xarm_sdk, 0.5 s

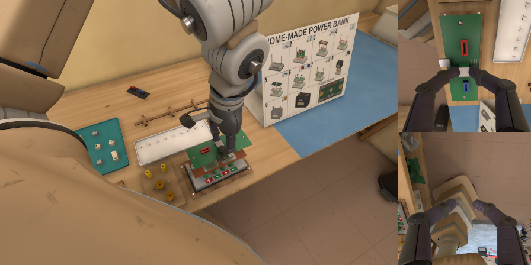R 302 -268 222, 0 0 -100, -50 -86 0, 25, tips 0 -21 146, 0 21 147. L 289 124 160, 1 -1 -100, 51 86 0, 12, tips 0 14 146, 0 -15 146. Base. Head 35 56. Camera 83 40 522, 46 32 -83, 57 -82 0
right.set_servo_cartesian([302.0, -268.4, 221.5, -179.9, -0.2, -30.2])
right.set_gripper_position(171)
right.move_thumb(0.0, -20.9, 145.9)
right.move_index(0.0, 21.0, 147.0)
left.set_servo_cartesian([288.8, 123.7, 160.0, 180.0, 0.9, 149.4])
left.set_gripper_position(81)
left.move_thumb(0.0, 13.9, 145.6)
left.move_index(0.0, -14.7, 146.1)
base.move(0.0, 0.0, 0.0)
head.move(34.9, 55.6)

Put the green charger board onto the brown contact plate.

right.set_servo_cartesian([302.2, -268.5, 221.4, -179.9, -0.3, -30.2])
right.set_gripper_position(168)
right.move_thumb(0.0, -20.7, 145.9)
right.move_index(0.0, 21.1, 147.0)
left.set_servo_cartesian([289.1, 123.3, 142.5, 179.9, 0.8, 149.4])
left.set_gripper_position(0)
left.move_thumb(0.0, -1.3, 139.2)
left.move_index(0.0, 9.1, 135.1)
